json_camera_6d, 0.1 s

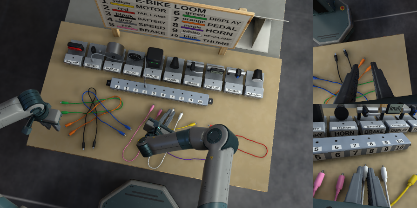R 69 44 1498, 42 -52 74, 85 50 -13, 12. L -425 95 1291, -2 39 92, -98 -18 6, 29. Base. Camera 2308, -1 -22 -98
{"right": {"position": [0.069, 0.044, 1.498], "rotation": [0.307, -0.687, -0.659, 0.854, 0.504, -0.127], "gripper": 0.012}, "left": {"position": [-0.425, 0.095, 1.291], "rotation": [-0.188, 0.904, -0.385, -0.982, -0.179, 0.059], "gripper": 0.029}, "base": [0.000, 0.000, 0.000]}

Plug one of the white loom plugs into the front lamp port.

{"right": {"position": [0.071, 0.040, 1.483], "rotation": [0.307, -0.689, -0.657, 0.853, 0.505, -0.131], "gripper": 0.000}, "left": {"position": [-0.425, 0.095, 1.292], "rotation": [-0.188, 0.904, -0.385, -0.982, -0.179, 0.059], "gripper": 0.029}, "base": [0.000, 0.000, 0.000]}
